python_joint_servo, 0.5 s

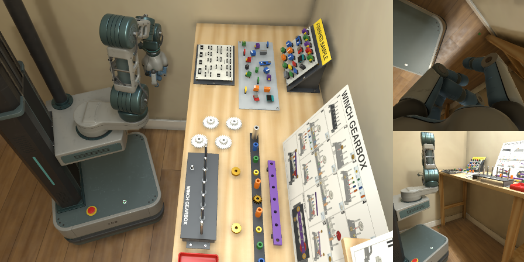R joints 18 -77 -1 135 0 46 80, 353 175 644, 0 0 -100, 94 -35 0, 0, tips 0 13 140, 24 0 158, 0 -21 98, -24 0 157. Torso joints 303. Base. Camera 214 -911 1725, 17 57 -81, 96 -29 -1
arm.servo_j([0.312, -1.340, -0.018, 2.350, -0.003, 0.808, 1.390])
arm.gripper.move(0.000)
arm.move_thumb(0.000, 0.013, 0.140)
arm.move_index(0.024, 0.000, 0.158)
arm.move_middle(0.000, -0.021, 0.098)
arm.move_ring(-0.024, 0.000, 0.157)
torso.move(0.303)
base.move(0.000, 0.000, 0.000)

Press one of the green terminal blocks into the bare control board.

arm.servo_j([0.312, -1.343, -0.029, 2.343, -0.003, 0.826, 1.392])
arm.move_thumb(0.000, 0.018, 0.137)
arm.move_middle(0.000, -0.023, 0.099)
torso.move(0.250)
